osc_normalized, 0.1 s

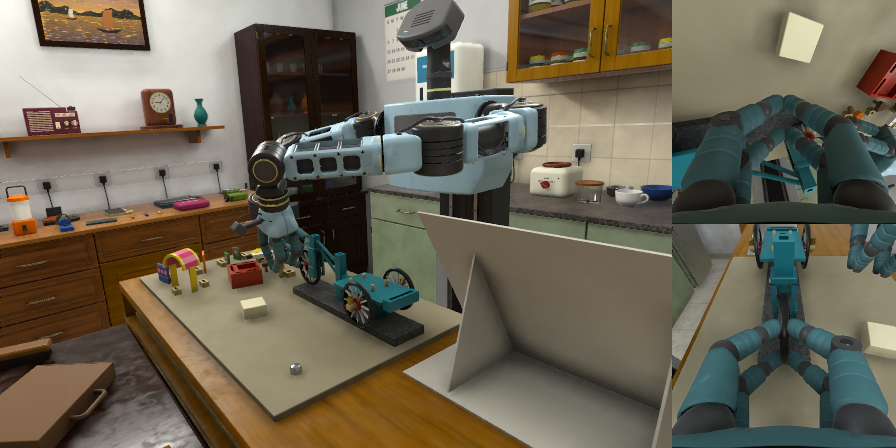R 436 -113 91, 4 90 -44, 100 -4 1, 2, tips 18 -9 131, 19 9 131, -19 9 131, -19 -9 131. L 545 -20 127, -18 -25 -95, -3 -97 26, 0, tips 19 6 131, 19 -7 131, -19 -6 131, -19 7 131. Base. Camera 979 729 404, -60 -77 -23, -78 62 -6

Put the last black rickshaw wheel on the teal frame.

[0.002, 0.011, -0.006, 0.000, 0.000, 0.000, 1.00, 0.000, 0.000, 0.000, 0.000, 0.000, 0.000, 0.000, 0.000, 0.000, 0.000, 0.000, 0.000, 0.000, 0.000, 0.000, 0.000, 0.000, 0.000, 1.00, 0.000, 0.000, 0.000, 0.000, 0.000, 0.000, 0.000, 0.000, 0.000, 0.000, 0.000, 0.000, 0.000, 0.000, 0.000]
